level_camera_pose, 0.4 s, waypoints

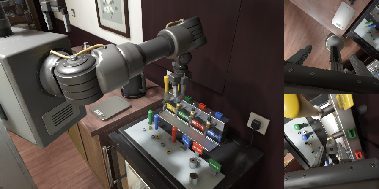R 169 557 890, 0 100 0, 90 0 43, 32. L -386 206 933, 0 100 0, 87 0 -50, 110. Base. Camera 766, -2 53 85, 100 4 0
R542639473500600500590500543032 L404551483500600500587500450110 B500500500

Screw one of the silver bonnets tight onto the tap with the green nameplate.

R542642472500600501590500543027 L403551483
